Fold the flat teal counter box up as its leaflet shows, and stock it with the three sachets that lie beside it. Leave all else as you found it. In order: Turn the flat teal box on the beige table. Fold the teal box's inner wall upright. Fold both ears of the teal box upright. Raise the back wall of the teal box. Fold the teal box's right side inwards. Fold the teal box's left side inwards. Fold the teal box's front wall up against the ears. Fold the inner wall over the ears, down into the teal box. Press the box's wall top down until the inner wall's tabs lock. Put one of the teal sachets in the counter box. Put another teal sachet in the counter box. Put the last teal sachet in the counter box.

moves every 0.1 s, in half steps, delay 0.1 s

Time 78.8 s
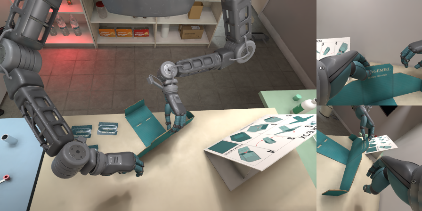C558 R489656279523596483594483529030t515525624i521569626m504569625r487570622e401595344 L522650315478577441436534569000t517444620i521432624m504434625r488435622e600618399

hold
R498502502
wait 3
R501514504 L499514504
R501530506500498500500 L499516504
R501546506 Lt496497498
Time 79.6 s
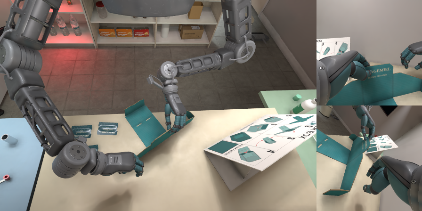C558 R489659279523596483594483529030t515525624i521569626m504569625r487570622e401596344 L522650315478577440436534569000t517444619i521432625m504434625r488435622e600618399

R501552506e518512500
R503554508500498502500
R497550510500500502500
R477532527504508501500
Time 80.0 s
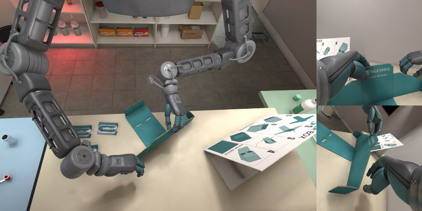C558 R489669280522596484594483530030t515525624i521569626m504569625r487570622e405599345 L522650315478577440436534569000t517444619i521432624m504434625r488435622e600618399

R453512546506518501500
R443502562506522501500
R453502573506522499500t500499500 Lt495497499i500508498r500504498
R468502581508522497500
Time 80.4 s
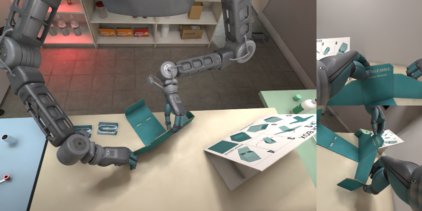C558 R480671291519597485597483516030t515525624i521570626m504569625r487570622e392598354 L521650315477577441436534569000t517445619i521432624m504434625r487434622e600618399

R478502583507522495500e436482552
R493502586509520491500
R505504586508520487500 Lt496497499i500506499m500509497
R519506584506520485500
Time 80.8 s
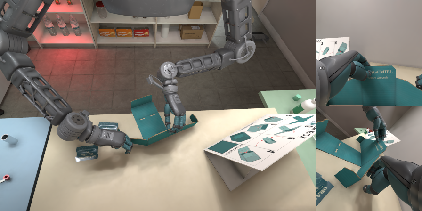C558 R478671310524596488597476497030t515524624i521569626m504569625r487570622e380595365 L521650315477577441436534569000t516445620i521432624m504434625r487432622e600618399

R530506581504520483500
R544504573504520483500
R555504568504520483500
R566504556504520483500
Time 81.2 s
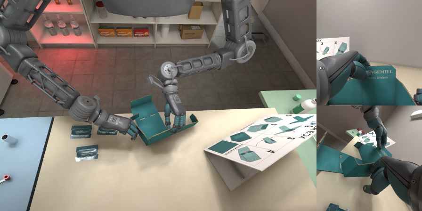C558 R487671324533593486592465482030t515524624i521569626m504569625r487570622e378597373 L521650315477577441436534569000t516445620i521432625m504433625r487432622e600618399

R573502547504520481500i501500499
R579502534502522482500
R582504524502522482500
R582506508500522484500i500500501
